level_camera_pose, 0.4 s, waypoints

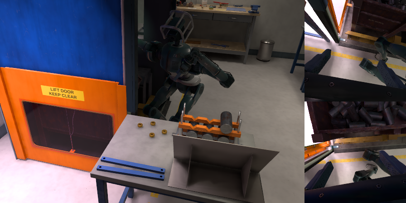R -160 714 1930, -13 99 1, 10 1 99, 110. L 195 715 1647, -51 85 12, 24 0 97, 110. Base. Camera 1621, 1 49 87, 100 -3 0
R460679732487599501510501599110 L549679662449585512524500597110 B500500500

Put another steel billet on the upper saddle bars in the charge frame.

R431690754493600502534501594110
